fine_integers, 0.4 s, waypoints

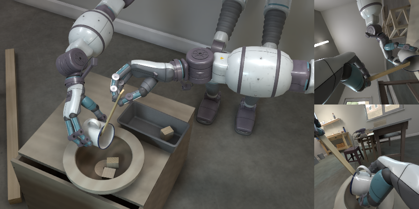R 731 -388 504, 17 70 -69, 98 -19 5, 74, tips 21 10 153, 30 106 155, 6 104 154. L 741 -294 706, 88 -36 -31, 28 92 -28, 0, tips 22 -48 153, 29 -68 155, 6 -66 154. Camera 1464 14 1483, -68 -18 -71, -31 95 5
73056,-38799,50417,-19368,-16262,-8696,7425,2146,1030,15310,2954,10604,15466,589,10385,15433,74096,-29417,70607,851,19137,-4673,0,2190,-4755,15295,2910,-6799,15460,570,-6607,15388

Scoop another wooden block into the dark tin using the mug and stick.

72830,-38838,50452,-17877,-14983,-10384,5958,2366,3938,15006,2958,8656,15348,649,9485,15264,73437,-31880,72389,1615,19226,-3722,0,2544,-6863,14485,2878,-5711,14999,644,-5673,14903
